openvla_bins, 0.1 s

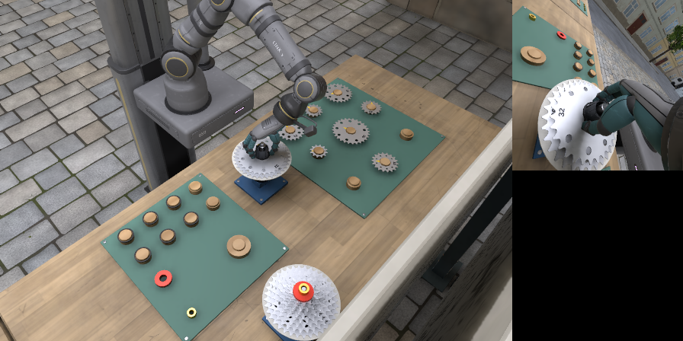R 16 -46 1039, -4 66 75, -99 10 -14, 37, tips 13 15 104, 18 65 106, 3 65 105. Base. Camera 892, 1 -64 -77

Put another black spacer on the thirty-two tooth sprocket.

128 128 128 128 128 128 116 128 126 128 128 130 128 128 130 128 128 128 128
